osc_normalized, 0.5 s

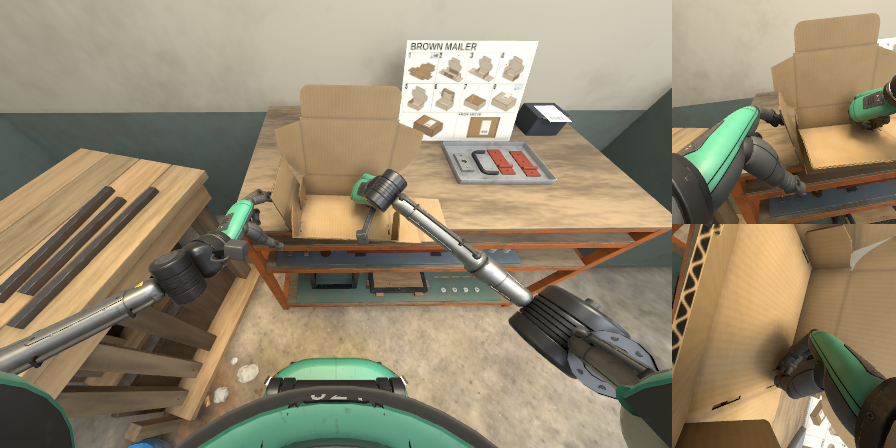R 558 -113 16, 38 -54 -75, 62 75 -23, 0, tips 14 34 124, 20 46 122, 5 50 123, -12 50 120, -28 51 109. L 443 136 86, 42 -52 -74, -90 -18 -39, 96, tips 15 12 123, 23 -98 126, 6 -106 126, -10 -40 66, -21 -39 60. Base. Head 0 46. Camera 134 1 495, 59 0 -81, 0 -100 0

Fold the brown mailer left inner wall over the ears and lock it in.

[0.000, 0.000, 0.000, 0.000, 0.000, 0.000, 1.00, 0.000, 0.000, 0.000, 0.000, 0.000, 0.000, 0.000, 0.000, 0.000, 0.000, 0.000, 0.000, 0.000, 0.000, 0.000, 0.181, -0.095, 0.002, 0.075, -0.112, 0.200, -1.00, 0.000, 0.000, 0.000, -0.003, 0.015, 0.007, 0.000, 0.000, 0.000, 0.000, 0.000, 0.000, 0.000, 0.000, 0.000, 0.000, 0.000, 0.000, 0.000, 0.000]
